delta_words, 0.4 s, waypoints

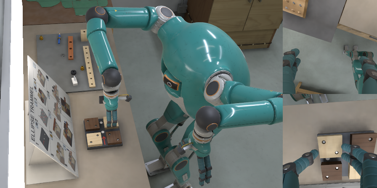R -12 1286 1052, 1 100 -1, 19 -1 -98, 50, tips 0 -34 146, 12 33 147, -12 33 147. L 274 1101 729, 0 100 0, -46 0 89, 126, tips 0 75 145, 12 -74 147, -12 -74 147. Base. Camera 1339, 7 73 68, 100 -9 0

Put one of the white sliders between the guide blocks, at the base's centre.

R left 40 up 35 away 51 close 32t500514499i500485500m500485500 L right 0 B500500500
